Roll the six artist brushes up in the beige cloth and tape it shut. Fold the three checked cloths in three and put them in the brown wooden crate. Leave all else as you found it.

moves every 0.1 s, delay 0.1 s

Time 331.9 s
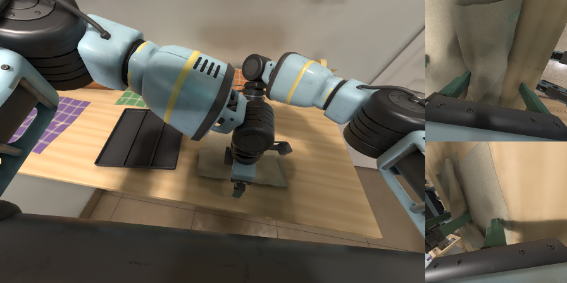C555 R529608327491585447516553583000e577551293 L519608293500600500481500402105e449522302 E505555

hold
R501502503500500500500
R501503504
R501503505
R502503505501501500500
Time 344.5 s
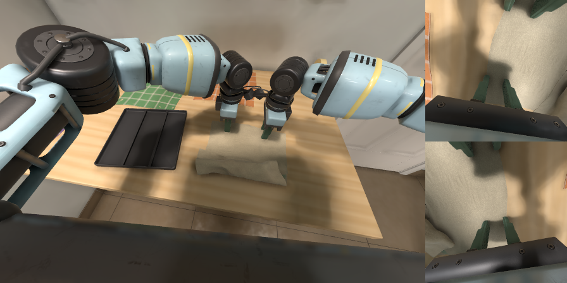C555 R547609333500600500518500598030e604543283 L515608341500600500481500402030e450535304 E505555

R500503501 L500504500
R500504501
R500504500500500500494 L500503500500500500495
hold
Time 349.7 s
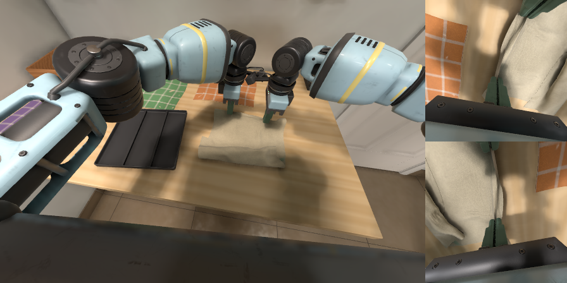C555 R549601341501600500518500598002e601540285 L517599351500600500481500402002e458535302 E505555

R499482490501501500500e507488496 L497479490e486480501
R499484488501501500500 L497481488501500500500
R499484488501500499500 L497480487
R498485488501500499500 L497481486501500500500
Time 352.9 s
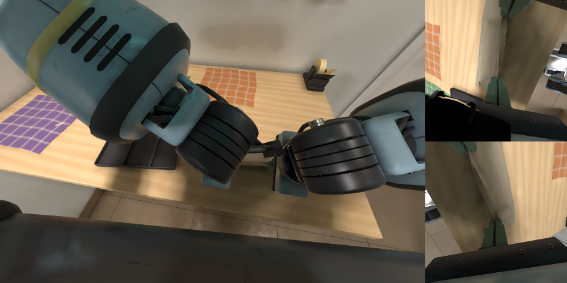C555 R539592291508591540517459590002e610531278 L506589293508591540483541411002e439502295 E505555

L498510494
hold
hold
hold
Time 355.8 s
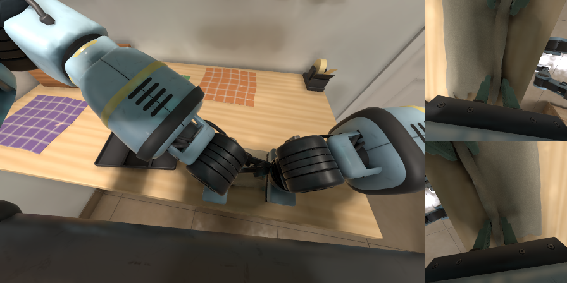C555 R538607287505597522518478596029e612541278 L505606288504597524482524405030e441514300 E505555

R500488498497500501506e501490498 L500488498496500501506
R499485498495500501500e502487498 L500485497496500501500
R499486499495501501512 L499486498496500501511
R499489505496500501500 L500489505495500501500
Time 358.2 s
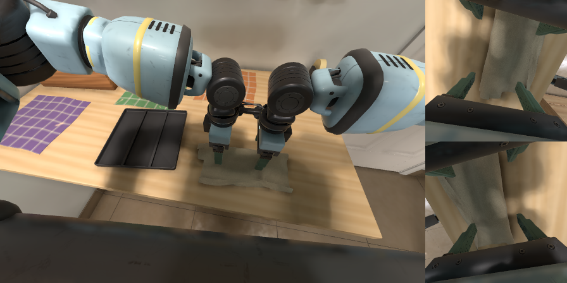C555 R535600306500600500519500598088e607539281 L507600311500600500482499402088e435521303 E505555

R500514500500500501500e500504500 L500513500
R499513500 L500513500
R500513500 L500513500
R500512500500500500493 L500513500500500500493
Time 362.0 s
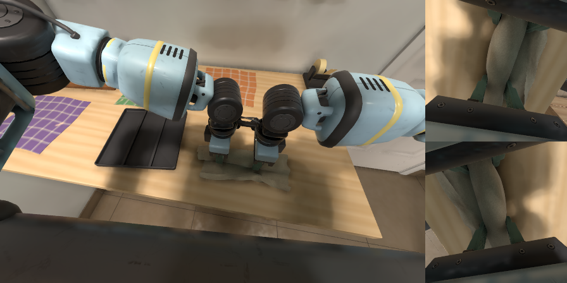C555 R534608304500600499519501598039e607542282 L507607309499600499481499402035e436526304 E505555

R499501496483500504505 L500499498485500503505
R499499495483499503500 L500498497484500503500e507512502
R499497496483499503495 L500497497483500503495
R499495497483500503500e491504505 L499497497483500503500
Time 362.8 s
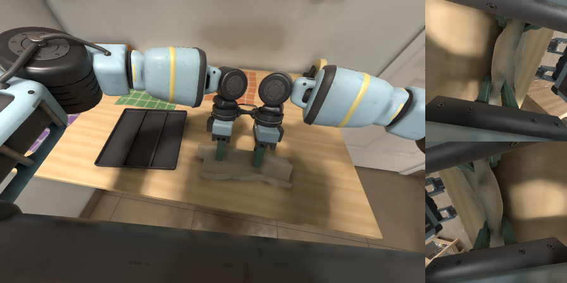C555 R534606301491588453516548586022e601548284 L506605307491588453484452414019e443538305 E505555

R499497497484500503500 L499498498484500503500
R499497497484500503500 L499499497484500503500e517515498
R499497497484500503500 L499498497484500503495
R500497498484500503500 L500498497484500503500
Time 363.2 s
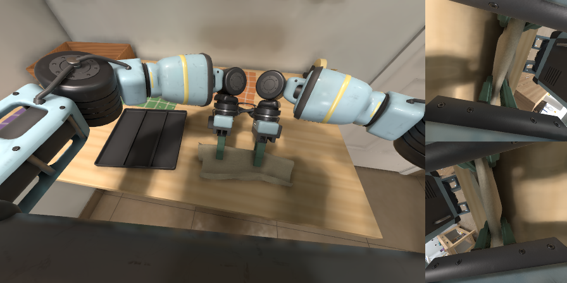C555 R534604300487573433514568572020e596553286 L506604306487574433486432428015e450545304 E505555

R500498498484500503500 L500499497485500503500
R500499499490500502500 L500499498490500502500
R500500499
hold
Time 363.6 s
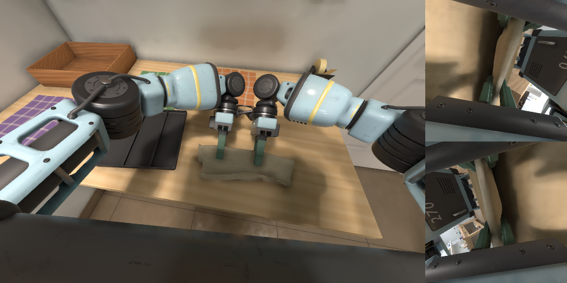C555 R534604300485560421511580558020e593557287 L506603305485560421489420441015e455551303 E505555

hold
hold
hold
hold
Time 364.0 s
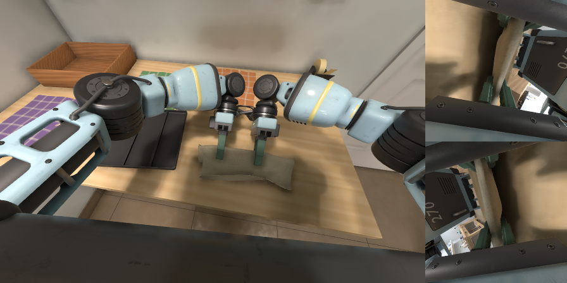C555 R534604300485560421511580559020e593557287 L506603305485560421489420441015e455551303 E505555

hold
R501496502496500501510 L500497501496500501510
R501492504494500501520 L500495504494500501520
R501493507499500500500 L501495507499500500500e511497499
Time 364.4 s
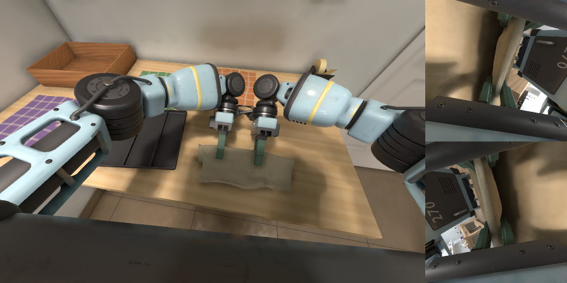C555 R534603300484557419511582556028e591557288 L506602305485557419489418444031e457552302 E505555

R502495509506500499515 L502496509506500499510
R503496511512500498500 L502495511512500498500
R502496512515500497512 L502495512515500497512
R502495510517500497500 L502494511517500497500
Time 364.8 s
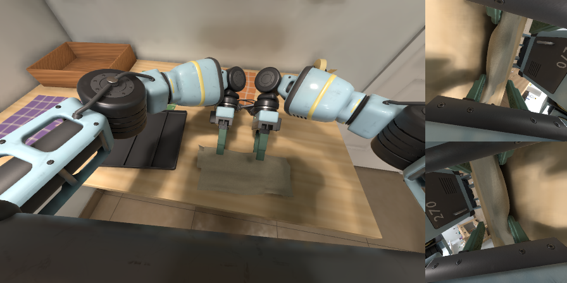C555 R535601304486566426512575564057e593553288 L507600309486566426488425435052e455546303 E505555

R501494507518500497506 L502494508518500497507
R501495502518500497500e515482495 L501495503518500497500e477471503
R500497498517500497506e516483494 L500497498517500497506
R500499496517500497500 L499498496517500497500
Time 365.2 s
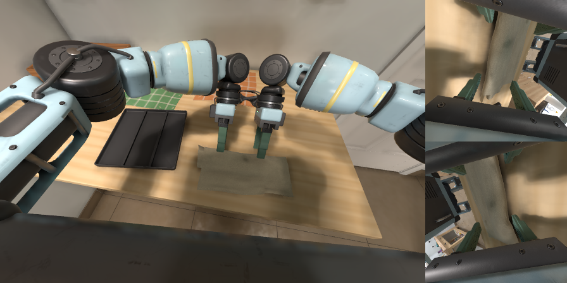C555 R535598306489583446515555582073e599546286 L507598312489583446485445418070e447535304 E505555

R499500496517500497505 L499498496517500496507
R499499496517500497500 L499497496517500496500
R499499496517500497506 L499497496517500497506
R499499496517500497500 L500498496517499497500e489478496
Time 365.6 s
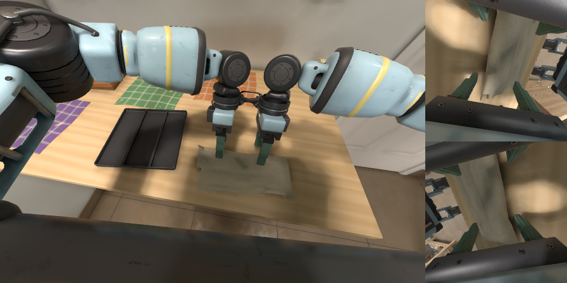C555 R535598305494595469517532593084e605541283 L507597310494595469482468407083e438526304 E505555

R499499496517500496505 L500500496517499497507e490478495
R500500496517500496500 L499500496517500497500e493477494
R500501497516500497500 L499500496516500497500
R500500498510500499500 L500499498510500498500
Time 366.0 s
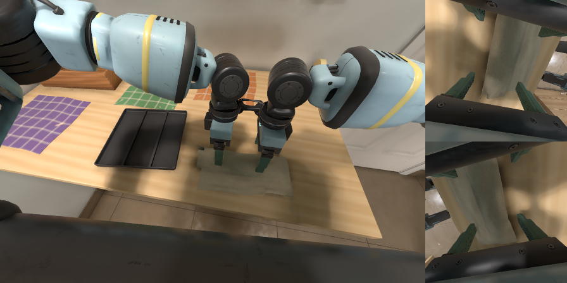C555 R534598303499600494518506598090e608538281 L506597308499600494482494402090e435516301 E505555

hold
R500500500
hold
R500500499500500500483 L500500499500500500482
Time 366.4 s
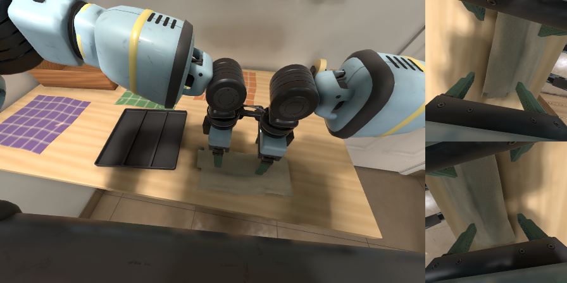C555 R534598303499600500519500598090e608537281 L506597308500600500482500402090e435515301 E505555

R500501497 L500501497
R500502496500500499475 L500502495500501500472
R500503495 L500503493
R499503494500500500479 L500502493499500500480
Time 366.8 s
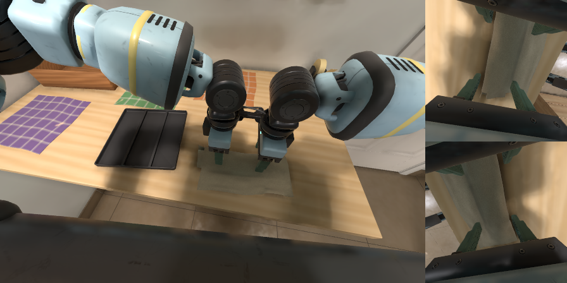C555 R534598301500600500519500598055e608538281 L506598306500600500481500402055e435515301 E505555

R499503494500500500500 L500502493
R499502494500500500479 L500502493500500500479
R499502494 L500503494
R500503494500500500483 L500502494500500500482
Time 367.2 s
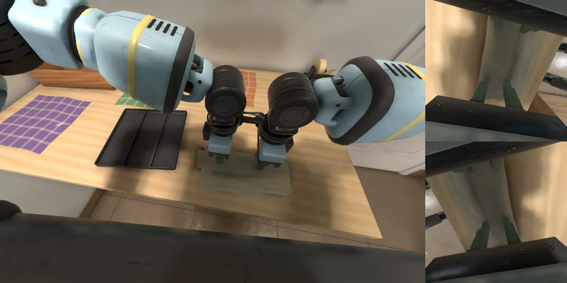C555 R534599299500600500519500598020e608538281 L506599303500600500481500402020e435515301 E505555

R500503494 L500502493
R499502495 L500502494
R499501497
L500501499
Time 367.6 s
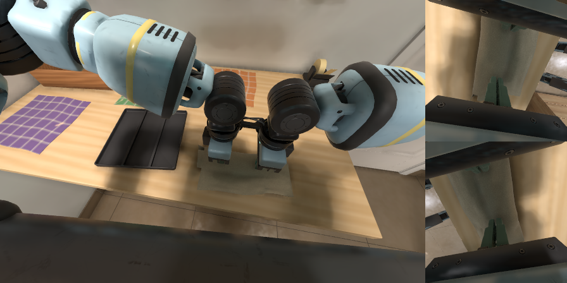C555 R533600297500600500519500598004e608539281 L506600301500600500481500402002e435516301 E505555

hold
hold
R500501500
R500502500e500497500 L500502500
R500504500 L500504500
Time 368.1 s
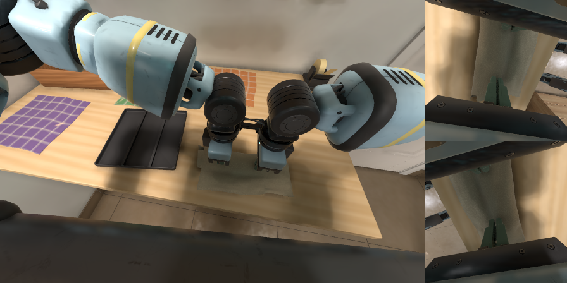C555 R533601296500600500519500598004e608538281 L506600301500600500481500402002e435516301 E505555

R500505500 L500505500
R501505500 L500505500
R501505500 L500504500
R500505500 L500504500
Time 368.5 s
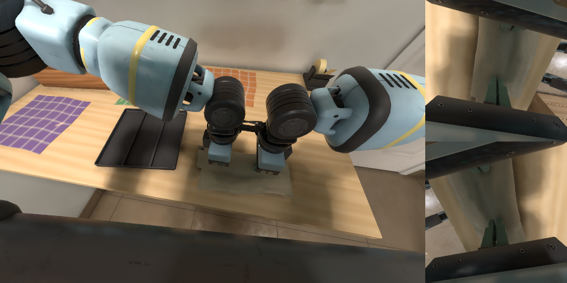C555 R534603296500600500519500598004e608539280 L506602301500600500481500402002e436517302 E505555

R500505500 L500505500
R500505500 L500505500
R500505500 L500505500
R500500500 L500500500
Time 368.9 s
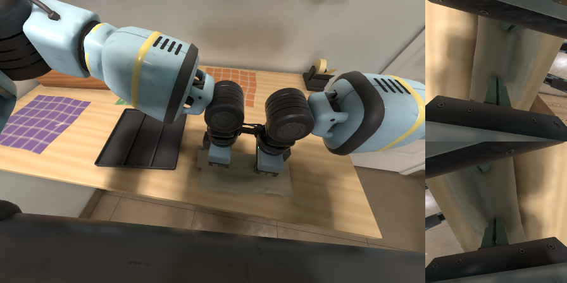C555 R534605296500600500519500598004e608540281 L506604301500600500481500402002e436518302 E505555

hold
hold
hold
hold
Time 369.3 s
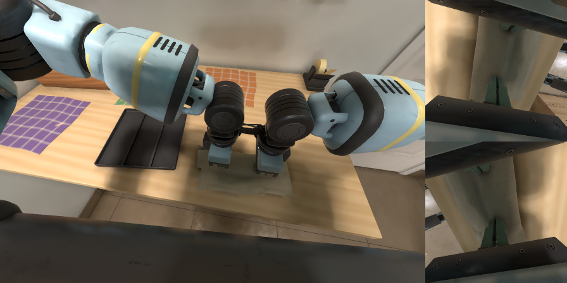C555 R534605296500600500519500598004e608540281 L506604301500600500481500402002e436518302 E505555

hold
hold
hold
R500501500 L500501500
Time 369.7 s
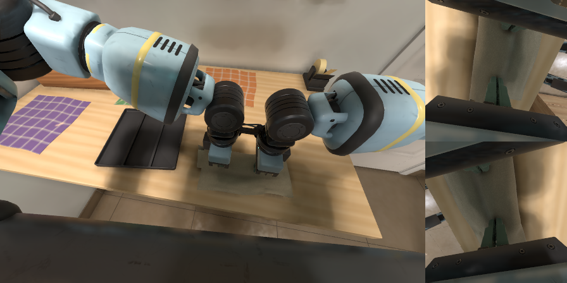C555 R534605296500600500519500598004e608540281 L506604301500600500481500402002e436518302 E505555

hold
hold
R500501500 L500502500
hold
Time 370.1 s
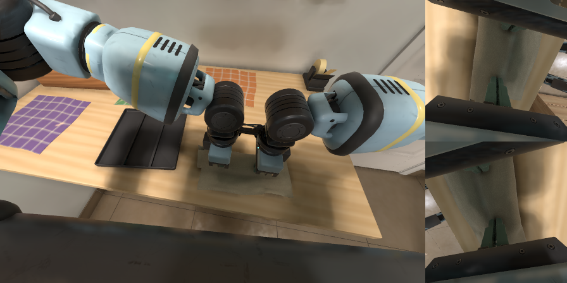C555 R534605296500600500519500598004e608540281 L506604301500600500481500402002e436518302 E505555

R500501501 L500501501
R501501504 L501501504
R501501506 L501501506
R501501506 L501501506
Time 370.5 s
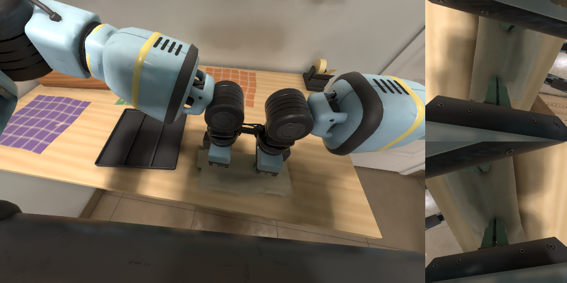C555 R534605297500600500518500598004e608540281 L507604302500600500481500402002e436519302 E505555

R501501506 L501501506
R501501506500500499497 L501501506
R501501506500500499503 L501501507
R502501506 L501501507
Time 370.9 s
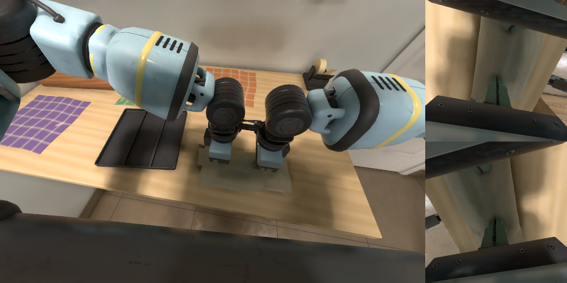C555 R534605300501600500518500598000e608540281 L507604304500600500481500402002e436519302 E505555

R502501506 L501501506
R501501506 L502501506
R501501506 L501502506
R501501506 L501501506
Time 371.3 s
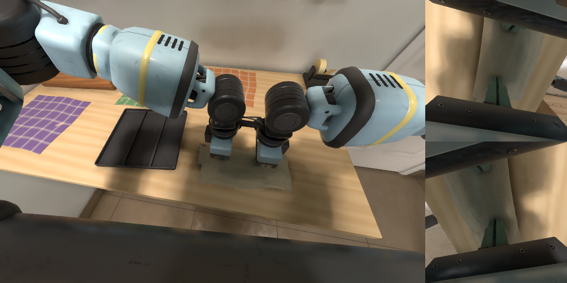C555 R535605302501600500519500598003e608541281 L508604307500600500481500402002e436520303 E505555

R501501506 L501501506
R501501506 L501501506
R501501506 L501501506
R501501506 L501501506
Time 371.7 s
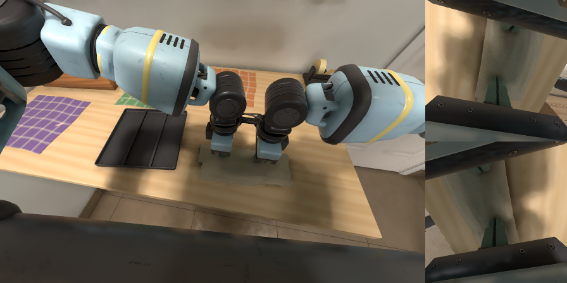C555 R535605305501600500519500598003e607541281 L508604309500600500481500402002e437521303 E505555

R501501505 L501501504
hold
hold
hold
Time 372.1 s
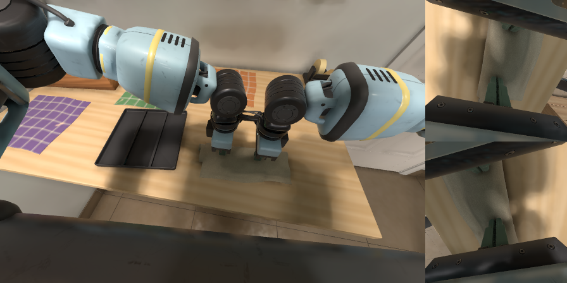C555 R535605306501600500518500598003e607541281 L508604311500600500481500402002e437521303 E505555

L500501501
R501501503 L501501503
R501501505 L501502505
R501501506 L501502506
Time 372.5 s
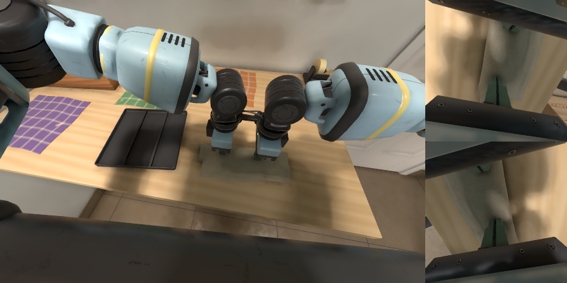C555 R536605307501600500519499598003e607541281 L508604311500600500481500402002e437522303 E505555

R501501506 L501501507
R501501507 L501501506
R501501507499500500497 L501501506
R501501506 L501501506
